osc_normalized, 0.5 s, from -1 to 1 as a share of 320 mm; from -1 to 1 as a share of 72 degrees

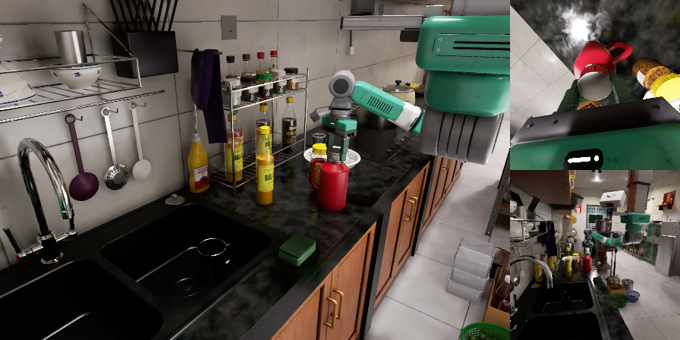R 311 -319 1018, 0 0 -100, 85 -52 0, 52. Base. Camera 37 713 1416, 45 -80 -40, -88 -48 -1

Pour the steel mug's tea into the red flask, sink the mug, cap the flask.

[-0.001, 0.000, -0.002, -0.004, 0.001, -0.158, 0.23, 0.000, 0.000, 0.000]
